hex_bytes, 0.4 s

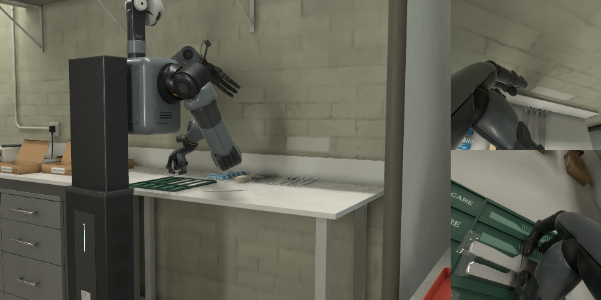R -199 271 2061, -1 100 -4, -68 3 73, 9, tips 17 29 108, 25 63 109, 6 45 63, -14 42 56. L 26 -110 2130, 71 51 -48, -35 -35 -87, 96, tips 17 13 122, 29 -106 123, 6 -107 125, -18 -107 121. Base. Camera 308, 0 8 100, 100 0 0

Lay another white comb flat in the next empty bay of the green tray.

8289B187181D7EA744FFF8008008008008008008008008008008008007FE7FE7FD800800800000800800800800800800800800800800800800800800800
